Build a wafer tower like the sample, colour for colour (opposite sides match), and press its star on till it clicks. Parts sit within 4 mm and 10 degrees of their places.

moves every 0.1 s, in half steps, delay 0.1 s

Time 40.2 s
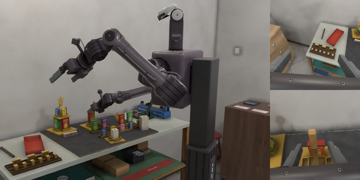C511 R431626722438554557568500573065e550580710 L426545536429560536552511584110e532545486

R570458465501466498500
R586482480501464498500
R597502493498466499500
R602512497498466499500
R602512497499466498500
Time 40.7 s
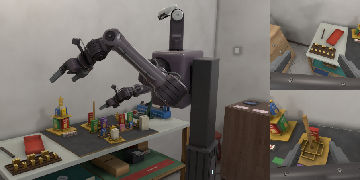C511 R456623717424555535541499591065e580574721 L426545536429560536552511584110e532545486

R604512497499468498500
R604514497498468499500
R604514497498466499500
R604512497501466498500
R602512497500468500500
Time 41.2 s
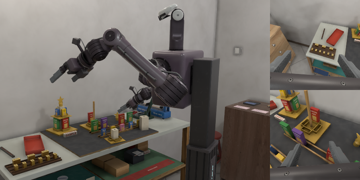C511 R482626717418556512514499599065e607555723 L426545536429560536552511584110e532545486

R603512495498468499500
R605512495499466498500
R605510495500466500500
R603512495500468500500
R599510495498470499500
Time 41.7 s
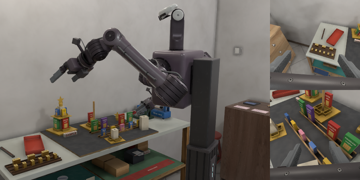C511 R510630715419557486482500598065e620536718 L426545536429560536552511584110e532545486

R580508497498474499500
R559506497500482500500
R530504498501490498500
R509500498
R501498498500500500500
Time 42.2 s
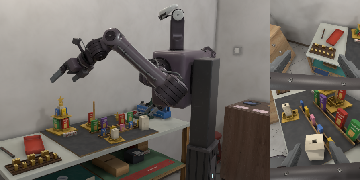C511 R524631715423558474468500595065e622530716 L426545536429560536552511585110e532545486

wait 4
R501500498
hold
R501500498
hold
hold
R487518494500500500497
R472536490500500500496
